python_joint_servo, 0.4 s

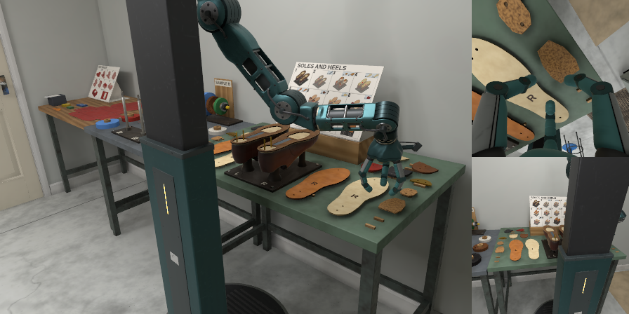R joints 71 33 63 40 -94 94, 304 -428 66, 0 0 -100, -95 -33 0, 54, tips 0 -35 153, 30 18 153, -30 18 153. Torso joints 760. Base. Camera -649 -879 553, 61 71 -35, 74 -67 -6
arm.servo_j([1.235, 0.572, 1.094, 0.699, -1.643, 1.636])
arm.gripper.move(0.054)
arm.move_thumb(0.000, -0.035, 0.153)
arm.move_index(0.030, 0.018, 0.153)
arm.move_middle(-0.030, 0.018, 0.153)
torso.move(0.760)
base.move(0.000, 0.000, 0.000)

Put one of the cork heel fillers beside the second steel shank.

arm.servo_j([1.243, 0.567, 1.106, 0.704, -1.654, 1.634])
arm.move_thumb(0.000, -0.036, 0.153)
arm.move_index(0.031, 0.017, 0.153)
arm.move_middle(-0.031, 0.017, 0.153)
base.move(0.086, 0.000, -0.001)
